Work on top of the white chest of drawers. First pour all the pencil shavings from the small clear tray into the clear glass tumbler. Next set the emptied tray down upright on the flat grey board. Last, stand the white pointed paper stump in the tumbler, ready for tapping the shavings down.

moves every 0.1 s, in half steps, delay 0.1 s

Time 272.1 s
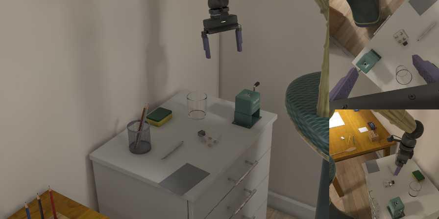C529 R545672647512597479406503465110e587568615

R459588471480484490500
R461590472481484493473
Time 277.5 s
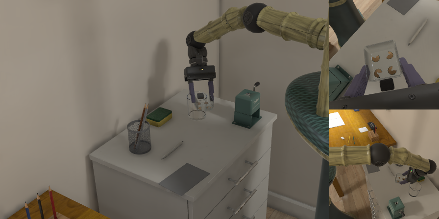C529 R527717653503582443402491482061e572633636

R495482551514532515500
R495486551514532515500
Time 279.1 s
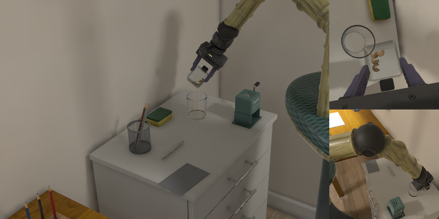C529 R525708692454586523429449548061e591601641

R500496512510512499500
hold
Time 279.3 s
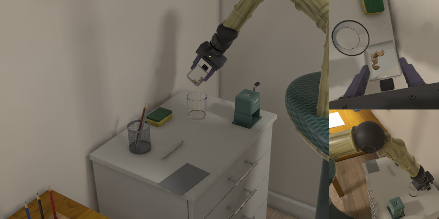C529 R525708694456584531432446549061e589600639

hold
hold
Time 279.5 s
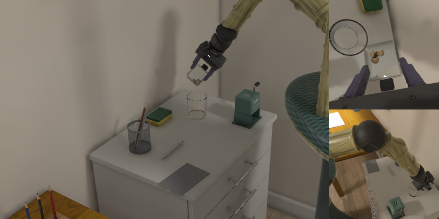C529 R526708694456584532432446550061e588600639

R498498496
hold
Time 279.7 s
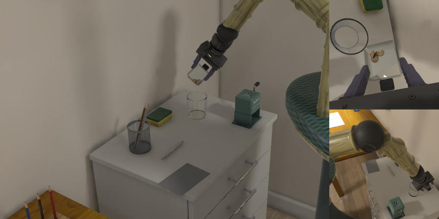C529 R526708694456584532432446550061e589600639

R496500495508500498500
R498500492520500498500
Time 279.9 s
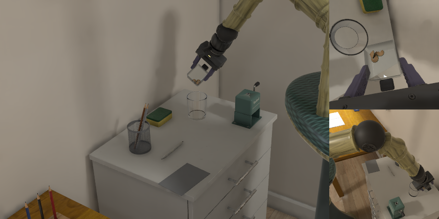C529 R526708694456584532432446549061e588600639

R498500487529500499500
R498500487533500499500
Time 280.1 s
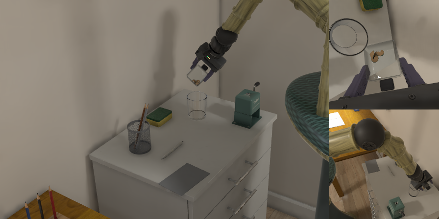C529 R525708693457581540432442544061e587599638

R499500486536500498500
R497500482539500498500
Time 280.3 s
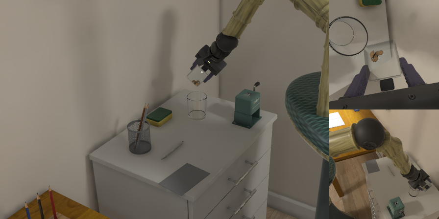C529 R525708692457575550431437536061e587599638

R498500485539500498500e463516484
R500502488539500498500e458520481
